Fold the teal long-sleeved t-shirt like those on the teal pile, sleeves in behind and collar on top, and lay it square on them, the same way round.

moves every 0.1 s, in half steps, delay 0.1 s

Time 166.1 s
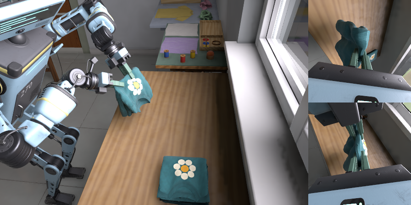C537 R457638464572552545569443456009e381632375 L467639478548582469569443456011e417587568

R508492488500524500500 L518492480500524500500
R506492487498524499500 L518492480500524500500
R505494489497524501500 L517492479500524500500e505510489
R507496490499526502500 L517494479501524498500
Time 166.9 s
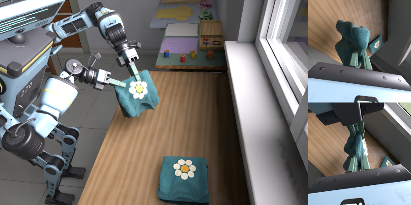C537 R460635459584552516548443434009e388631383 L474637469533582454548443434011e421594562

R507500490500524500500 L515500478500524500500
R509500491500526500500e518490522 L515500478501524498500
R510500489500526500500 L516500476501524498500
R510500489500524500500 L517498477500524500500
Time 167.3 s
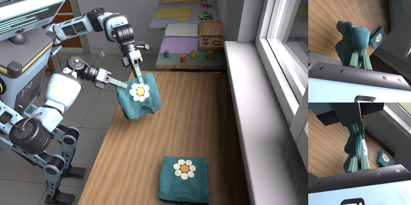C537 R462635457585552500535443426009e392629388 L478637464524582448535443426011e422599556

R509500491500524500500 L517500477500524500500
R511500492500524500500 L515500478499524497500
R509500491499522502500 L514498480499522497500
R508498493499520502500 L513498482501518498500
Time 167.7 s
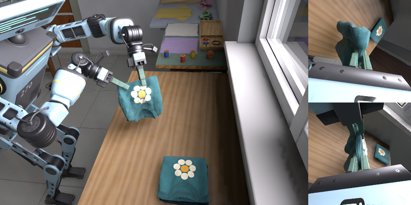C537 R465635455584553485521443421009e395629393 L481637459514582444522443421011e422603546

R507500494500516500500 L509500485501516498500
R504500497500510500500 L507500490500510500500
R501500498500506500500 L503500493500506500500
hold
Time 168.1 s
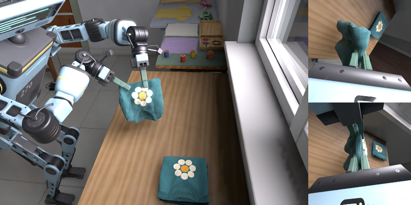C537 R466635454582552477514443419009e397628397 L482637456510582443515443419011e421604538

hold
R499500502500500500500
hold
hold
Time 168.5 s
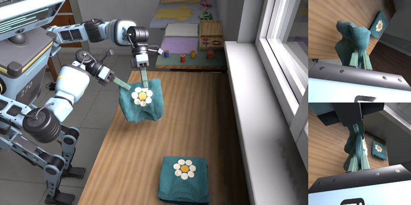C537 R466635454582552477514443419009e397628397 L482637456510582444514443419011e421604538

hold
hold
L502500501
hold
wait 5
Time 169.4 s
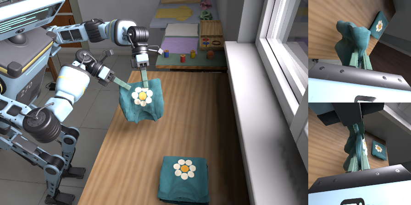C537 R466635454582552477514443419009e397628397 L482637456510582444514443419011e421604538

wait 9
B504498498
B512495492
B523490485
B533484479
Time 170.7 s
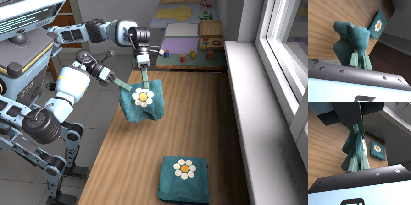C537 R469635448582552475512443419009e400628392 L486636450508582443512442419011e426604533

B541479474
B548476468
B552474465
B555472463
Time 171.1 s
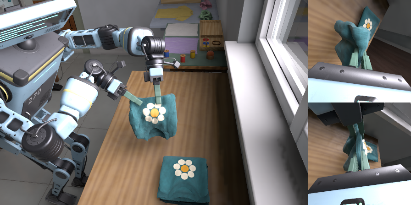C537 R483635420579552468504443418009e408628371 L499637420503582443505443418011e448604508

B557471463
B556472463
R498500499 B553473464
B548476467
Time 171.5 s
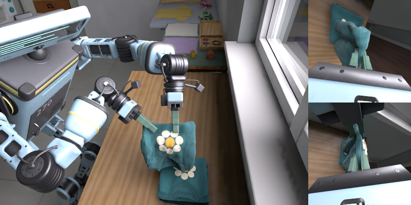C537 R495636384574553459495443418009e415628344 L512637382496582443496443418011e470604476

B542479472
B534483478
B525488484
B514494490
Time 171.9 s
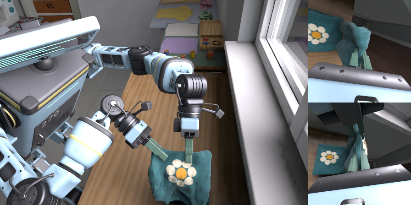C537 R501636361571553454489443419009e418628327 L517637358492582444490443418011e482604455

B505498496
hold
hold
hold
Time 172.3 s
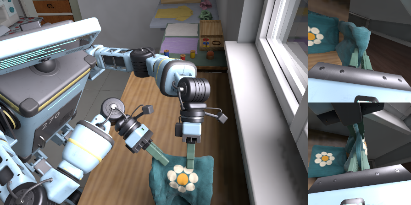C537 R500635360571552453489443419009e418628326 L517637357492582443489443419011e483604453

hold
hold
hold
R500500500 L500500500500500500500
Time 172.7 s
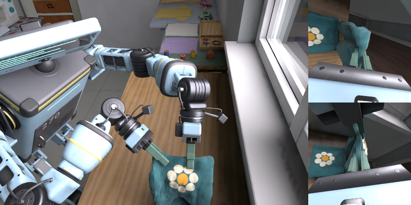C537 R501635359571552453489443419009e418628326 L517637356492582443489443419011e483604453

L500500500
hold
hold
hold
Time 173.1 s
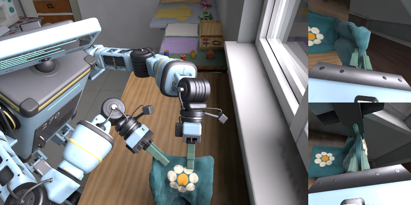C537 R501635359571552453489443419009e418628326 L517637356492582443489443419011e483604453

hold
hold
hold
hold
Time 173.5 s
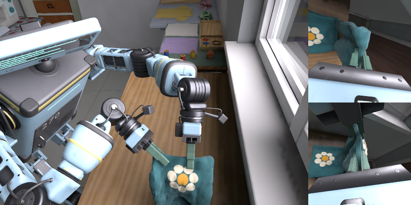C537 R501635359571552453489443419009e418628326 L517637356492582443489443419011e483604453

hold
hold
hold
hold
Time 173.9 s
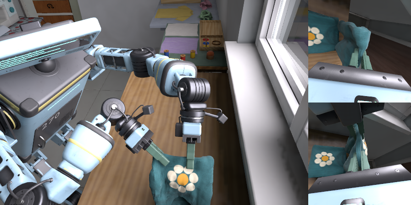C537 R501635359571552453489443419009e418628326 L517637356492582443489443419011e483604453

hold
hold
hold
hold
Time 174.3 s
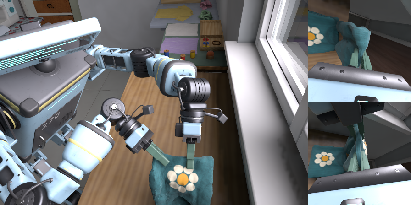C537 R501635359571552453489443419009e418628326 L517637356492582443489443419011e483604453

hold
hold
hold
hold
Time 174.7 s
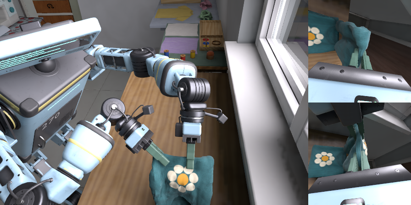C537 R501635359571552453489443419009e418628326 L517637356492582443489443419011e483604453

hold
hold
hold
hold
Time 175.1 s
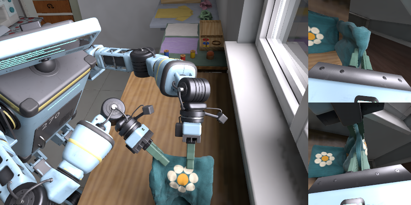C537 R501635359571552453489443419009e418628326 L517637356492582443489443419011e483604453

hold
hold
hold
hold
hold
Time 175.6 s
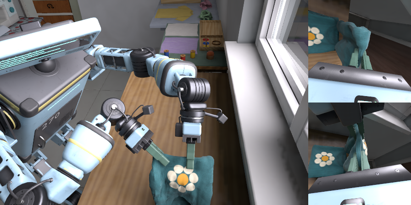C537 R501635359571552453489443419009e418628326 L517637356492582443489443419011e483604453

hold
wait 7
R499500497 L501500498
R498500495497500501500 L501500494497500501500
R498502490496500500500 L499502488496500500500
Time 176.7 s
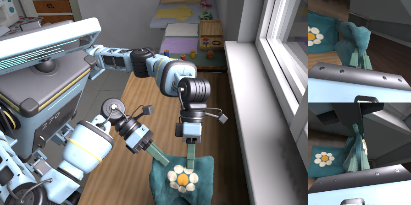C537 R501635359571552453489442419009e417628326 L517637356491582443490442419011e483605452

R498504486493502501500 L499504484494500499500
R496508480493502501500 L499506479491502500500
R497510479491500500500 L498508477490502502500
R496512480490500502500 L499510478491500500500
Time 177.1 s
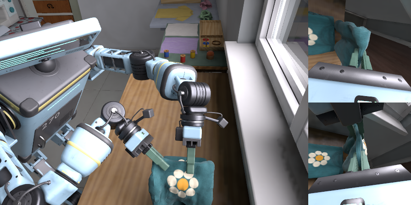C537 R500637355571550450489437423009e416629324 L517638352490578438490437423011e482607450

R497514483490502502500 L500512480489500499500
R499516488490502502500 L501514485488500501500
R499518493490500502500 L501516489488500501500
R498520495490500502500 L501518494489500499500
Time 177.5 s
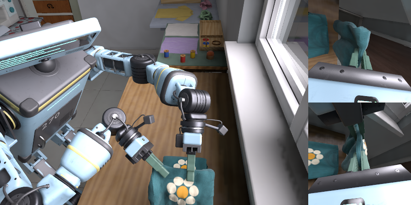C537 R500640352569547445489432428009e415630323 L516642348490573432490432428011e483611451

R498522499491500500500 L501520498491500500500
R499526502493500501497 L502524501493500501500
R499528502495500502497 L502526501493500501500
R498524504495500502497 L502524501493500501500
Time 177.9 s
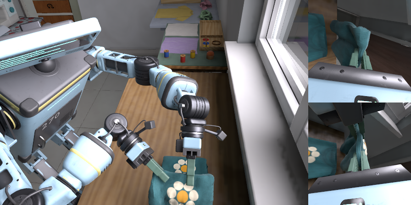C537 R500646351569544443490428432009e414632323 L516647348489569428491428432011e486616455

R497522505496500500497 L501522503
R500514504496500500500 L501514503496500498500
R500510504497500501497 L502508501
R499504502500500500497e502494501 L502504501
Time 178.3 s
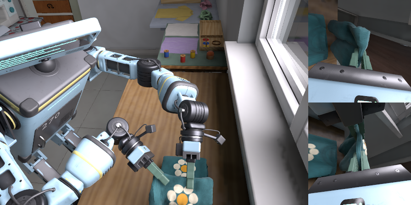C537 R500649352569543442490425434009e415634324 L516651348490567427490426434011e487618457

R499502502500500500497
R499498502500500500497 L502498501500500500500
R499500502500500500497
hold
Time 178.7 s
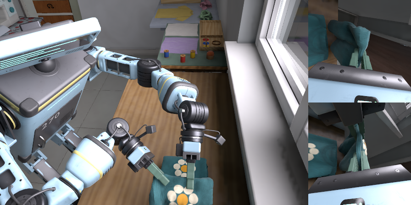C537 R500650352569543442490425434009e415633324 L517651348489567427490426434011e487619457

R499500502500500500497
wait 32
R499498502500502500497
R499498502500502500497
R499498502500500500497
R497500501502500501497
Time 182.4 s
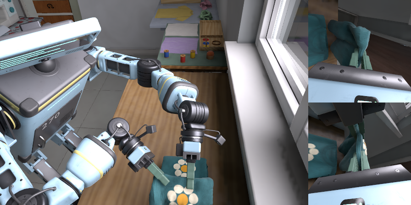C537 R500650352569543441490425434009e415633324 L517651348489567427490426434011e487619457

R497500501502500501497
R499500502500500500500
hold
hold
hold
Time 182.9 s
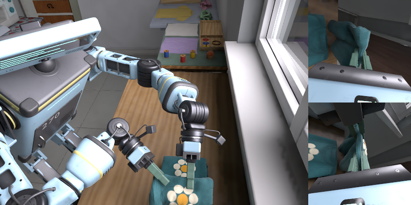C537 R500650352569543441490426434009e415633324 L517651348489567427490426434011e487619457

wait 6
R498500504 L501500503
R498500508 L502500505
R500502513499500502497 L504502511497500501500
R502504519 L504504515
R502506523498500499500 L506506520497500501500
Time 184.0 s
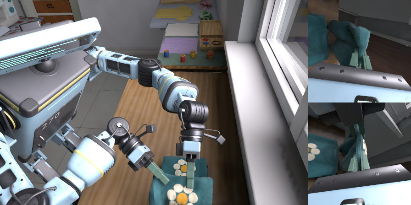C537 R500650354569543441491425434009e416633325 L517651350489566426491425434011e488619459

R501508525498500499500 L506508525
R502510528497500501500 L505510527496500500500
R502510529497500501497 L507510528
R502512529497500501497 L508510526
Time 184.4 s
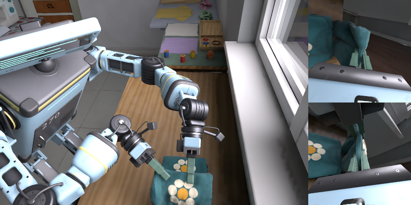C537 R501652359569542441491424435009e419635329 L517654355489565425491424436011e491622467

R501512527497500501497 L506510525497500501500
R501514527497500501500 L506514525496500500500
R502516528497502501497 L508514526496500500500
R502516528497502501497 L507512523496500500500
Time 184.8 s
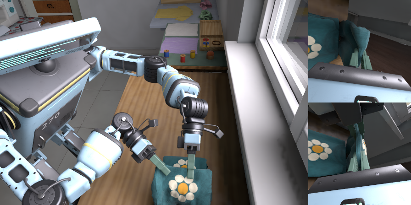C537 R502655364569541440491423437009e423637334 L518656361488563424491423437011e493625473

R501514527496500500500e515500520 L507514523496500500500
R501516525 L507516523
R501518525497500501497 L507516523496498500500
R501518525496500503497 L507516523496498500500
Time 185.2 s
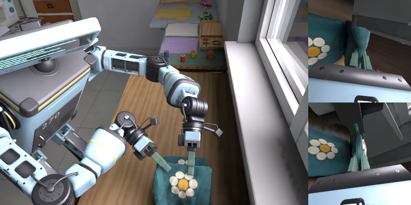C537 R503658370568539439491421439009e425638338 L519660366488561422491421439011e495628479

R501518525495500502500 L507516523496500500500
R501518525496500500497 L506516520496500500500
R500520524497500501500 L506518520496500500500
R500520524497500501497 L506518520494500499500
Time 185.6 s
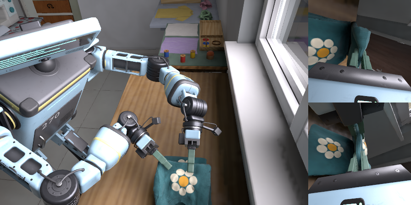C537 R503662374568538437491419442009e428640343 L520664371487559420492419442011e495632485

R501518525496500500500 L506518520
R502520523495500502497 L506518520496498500500
R499520522496500503497 L507518519496498500500
R498518519497500501500 L506518516496500500500
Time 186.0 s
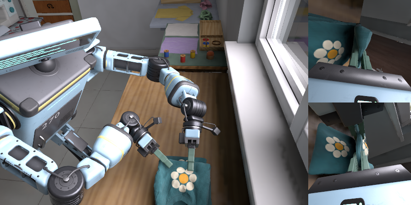C537 R504667379568536436492417444009e429642347 L520668375488556418492417444011e495636490

R499514515497500501497 L506512512496500500500
R499510511497500501497 L505508509
R498506508500500500497 L505502504
R497502505500500500497
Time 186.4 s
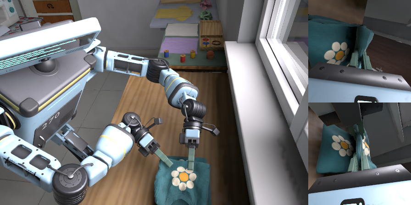C537 R504669381568535436492416446009e430644350 L521671378487555417492416446011e494638492

L503500499
hold
R496500503500500500497
R496500503500500500497
R496500503500502500497
R498500504502502501497
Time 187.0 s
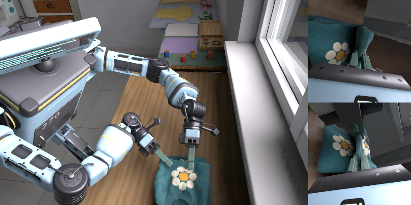C537 R504669381568535436492416446009e430644350 L521671378487555417492416446011e494638492

R498500504502500501497
R496500503499500502497
hold
R497502505500500500500 L504498502
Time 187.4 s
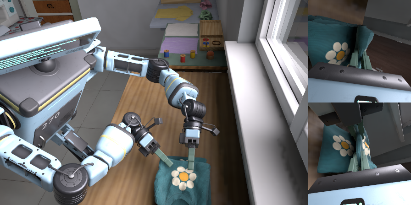C537 R504669381568535435492416446009e430644350 L521671378487555417492416446011e494638492

R498502508 L503500504
R499504511 L504502506
R498506513e506496510 L504502511498498499500
R499506517499500502500 L505504513e500500518
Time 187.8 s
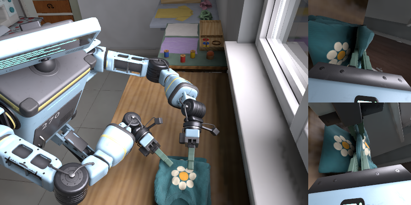C537 R505670382568535435492416446009e431644351 L521671379487555417492416446011e494638494

R500506520 L506504516497498501500e500500518
R501506521 L505502518
R501506522498500499500 L506504520498500499500
R501506522 L507504519496500498500
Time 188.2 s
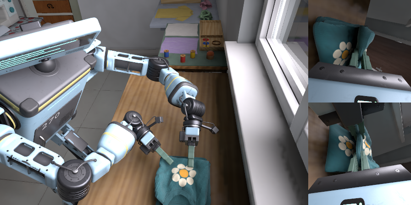C537 R505671386568535435492416447009e432644355 L521672382488554416493416447011e494639498

R501506522499500502500 L507502519
R500504524499500502500 L507502519
R501502522 L506502520498498499500
R501504522 L504502520
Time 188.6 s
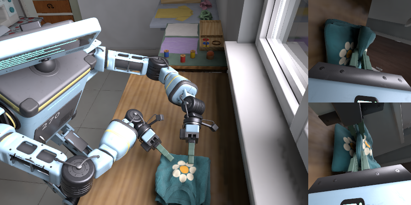C537 R506672390568534435492415448009e433645359 L522673386488552416492415448011e494640502

R500502524499500502500 L507500519
R501502522 L507500519497500501500
R501502522 L505500518
R500502520498500499500 L506500516
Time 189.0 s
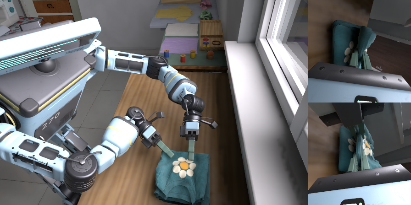C537 R506673394567534434493415448009e434646363 L522674391488551415493414449011e493641505

R499500515 L504498511
R499500511 L504498506
L505498504
R497500505
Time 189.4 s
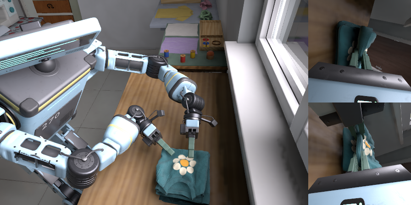C537 R507673397568533434492414449009e435646365 L523674393487551415493414449011e493641507

hold
hold
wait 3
R500500500 L500500500500500500500
hold
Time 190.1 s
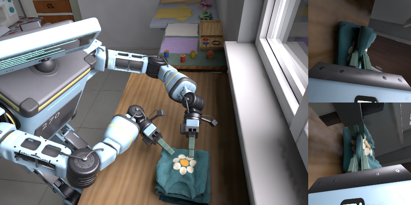C537 R507673397568533434492414449009e435646365 L523674393487551415493414449011e493641507

R499500502500500500497
R499500502500500500497
R499500502500500500497
R500500500500500500497 L500500500500500500500
R500500500500500500497
R500500500500500500497
R499500502500500500497
R497498501500500500521 L500498500500500500520
R496498505 L503496499498498499500
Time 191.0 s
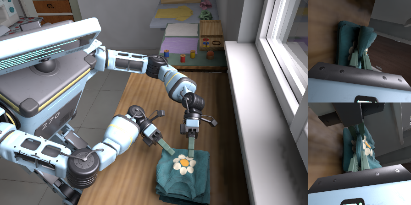C537 R507673397568533434492414449009e435646365 L523674393487552415493414449011e493641507

R496498505 L504496500
hold
hold
hold
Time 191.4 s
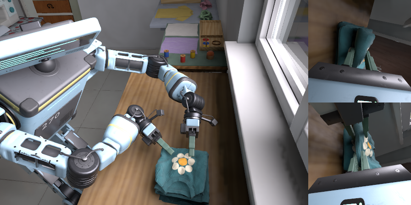C537 R506673397568533434492414449009e435646365 L523674393488551415493414449031e493641507

hold
hold
hold
R500498500
L500498500501500498500
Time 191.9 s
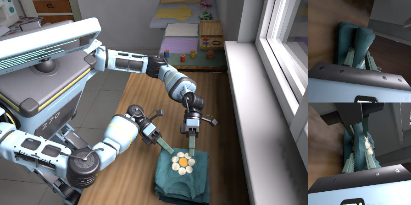C537 R506673397568533434492414449030e435646365 L523674393488551415493414449031e493641507

R501498503 L499496502
R500496504502500501500 L500496504
R500496504 L501496507
R500496509 L500496509
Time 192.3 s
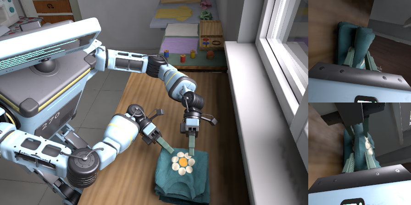C537 R506672398568534435493415448030e435646366 L523673394489551415492414449031e493641508

R501496516 L501496516503500499500
R501494521503500499500 L502496523
R501494525 L502494528
R501494527 L502496528502500501500
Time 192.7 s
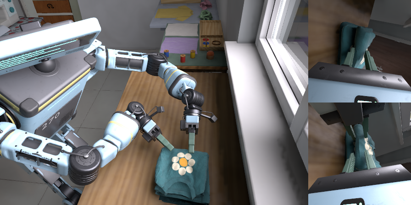C537 R507671402568534435492415447030e436646369 L524672398489553416492415448031e493640512

R501494527502500501500 L504494524
R501492522504500500500 L507492519503500499500
R499492517507500499500 L508492515507500499500
R496490514509500500500 L509488509510500498500
